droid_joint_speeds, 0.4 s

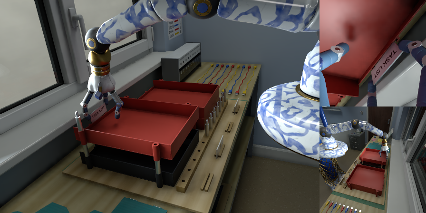R joints -23 69 -27 48 23 57 4, 722 124 148, 18 -7 -98, 98 1 18, 96, tips 0 -53 147, 51 27 147, -51 28 146. Torso joints 583. Base. Camera 185 745 519, 41 -81 -42, -90 -42 -8

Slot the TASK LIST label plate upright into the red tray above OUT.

[-0.02, 0.00, 0.00, 0.00, 0.00, 0.00, 0.02, 0.43, 0.000, 0.000, 0.000, 0.000, 0.000, 0.000, 0.000, 0.000, 0.000, 0.000, 0.000, 0.000, 0.000]
